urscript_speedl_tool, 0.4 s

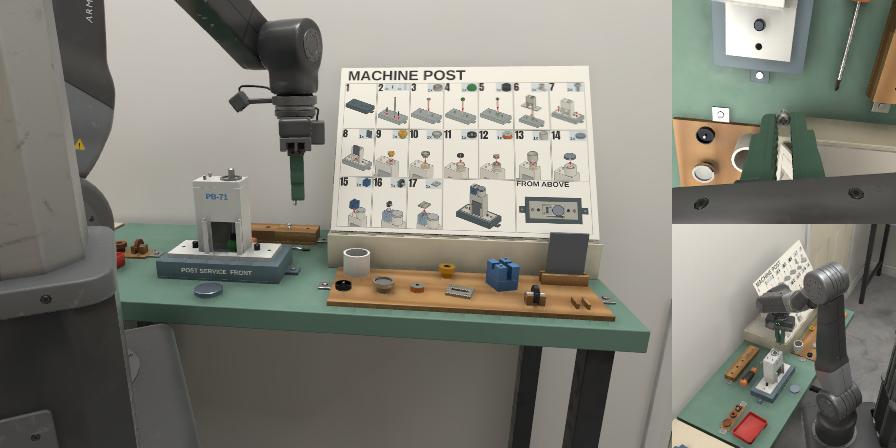R -63 172 770, 1 100 0, -6 0 100, 10. Camera 303, 0 28 96, 100 1 0

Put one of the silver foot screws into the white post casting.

speedl(in_tool([0.008, -0.072, 0.110, 0.00, -0.01, 0.41]), a=5)
rq_move(255)
